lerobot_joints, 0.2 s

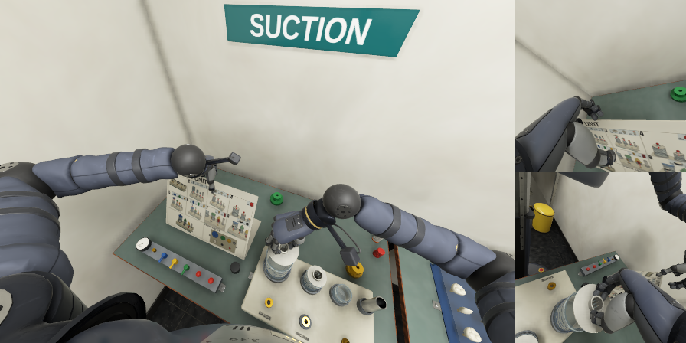R joints 53 39 -69 126 81 -70 -29, 319 -25 1038, 1 0 -100, -29 96 0, 22, tips 15 27 124, 25 63 126, 7 64 125, -10 43 56, -22 41 51. L joints 73 60 -82 129 42 -89 89, 480 241 1082, 0 0 -100, -94 -34 0, 64, tips 15 -7 125, 24 -86 125, 6 -86 125, -10 -41 66, -21 -39 60. Torso joints 830. Base. Camera 129 16 1541, 67 13 -73, 19 -98 0
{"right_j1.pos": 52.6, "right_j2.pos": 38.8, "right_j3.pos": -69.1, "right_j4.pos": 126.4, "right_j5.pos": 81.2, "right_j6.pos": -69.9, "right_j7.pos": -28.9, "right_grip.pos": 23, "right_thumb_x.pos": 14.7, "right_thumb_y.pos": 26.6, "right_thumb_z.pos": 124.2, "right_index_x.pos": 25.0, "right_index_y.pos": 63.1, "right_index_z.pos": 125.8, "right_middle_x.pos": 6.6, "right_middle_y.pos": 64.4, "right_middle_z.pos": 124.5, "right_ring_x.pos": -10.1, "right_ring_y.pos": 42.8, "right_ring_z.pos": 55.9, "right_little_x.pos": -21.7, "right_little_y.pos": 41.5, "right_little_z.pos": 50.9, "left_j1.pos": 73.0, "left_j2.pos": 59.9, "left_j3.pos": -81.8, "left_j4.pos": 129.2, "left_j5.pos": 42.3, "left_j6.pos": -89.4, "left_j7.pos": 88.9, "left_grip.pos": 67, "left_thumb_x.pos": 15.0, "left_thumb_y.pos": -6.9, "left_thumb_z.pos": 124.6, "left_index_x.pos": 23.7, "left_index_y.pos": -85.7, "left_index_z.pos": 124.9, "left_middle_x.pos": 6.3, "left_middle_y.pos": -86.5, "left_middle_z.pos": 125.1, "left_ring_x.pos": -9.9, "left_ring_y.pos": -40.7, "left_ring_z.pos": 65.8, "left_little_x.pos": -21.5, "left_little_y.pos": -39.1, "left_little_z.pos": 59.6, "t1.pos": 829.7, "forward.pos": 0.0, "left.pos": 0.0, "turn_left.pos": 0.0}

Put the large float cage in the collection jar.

{"right_j1.pos": 50.0, "right_j2.pos": 38.5, "right_j3.pos": -70.7, "right_j4.pos": 124.5, "right_j5.pos": 79.1, "right_j6.pos": -67.9, "right_j7.pos": -31.6, "right_grip.pos": 8, "right_thumb_x.pos": 17.6, "right_thumb_y.pos": 43.9, "right_thumb_z.pos": 119.7, "right_index_x.pos": 22.5, "right_index_y.pos": 52.1, "right_index_z.pos": 122.4, "right_middle_x.pos": 6.3, "right_middle_y.pos": 57.8, "right_middle_z.pos": 121.8, "right_ring_x.pos": -10.1, "right_ring_y.pos": 42.6, "right_ring_z.pos": 55.9, "right_little_x.pos": -21.1, "right_little_y.pos": 41.0, "right_little_z.pos": 51.3, "left_j1.pos": 73.0, "left_j2.pos": 59.9, "left_j3.pos": -81.8, "left_j4.pos": 129.2, "left_j5.pos": 42.3, "left_j6.pos": -89.4, "left_j7.pos": 88.9, "left_grip.pos": 66, "left_thumb_x.pos": 15.0, "left_thumb_y.pos": -6.9, "left_thumb_z.pos": 124.2, "left_index_x.pos": 23.7, "left_index_y.pos": -85.9, "left_index_z.pos": 124.9, "left_middle_x.pos": 6.3, "left_middle_y.pos": -86.7, "left_middle_z.pos": 125.1, "left_ring_x.pos": -9.9, "left_ring_y.pos": -40.7, "left_ring_z.pos": 65.5, "left_little_x.pos": -20.9, "left_little_y.pos": -39.1, "left_little_z.pos": 59.1, "t1.pos": 829.7, "forward.pos": 0.0, "left.pos": 0.0, "turn_left.pos": 0.0}
